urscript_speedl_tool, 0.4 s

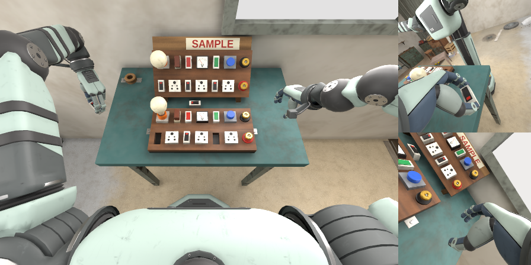R 276 470 330, 0 100 0, -17 1 98, 49, tips 12 8 104, 20 70 105, 5 70 105, -8 34 55. L -361 485 349, -25 92 -30, -76 1 65, 38, tips 13 -14 104, 20 -65 105, 6 -65 105, -9 -36 47. Base. Head 0 63. Camera 572, 0 89 45, 100 0 0

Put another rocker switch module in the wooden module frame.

speedl(in_tool([-0.001, -0.001, 0.000, 0.00, 0.00, 0.00]), a=5) # right
rq_move(99) # right
set_thumb([0.000, 0.000, 0.000]) # right
set_index([0.000, 0.000, 0.000]) # right
set_middle([0.000, 0.000, 0.000]) # right
set_ring([0.000, 0.000, 0.000]) # right
speedl(in_tool([0.069, -0.015, 0.029, -0.52, 0.01, 1.26]), a=5) # left
rq_move(180) # left
set_thumb([0.000, 0.000, 0.000]) # left
set_index([0.000, 0.000, 0.000]) # left
set_middle([0.000, 0.000, 0.000]) # left
set_ring([0.000, 0.000, 0.000]) # left
set_base([0.000, 0.000, 0.000])
set_head([0.00, 0.00])
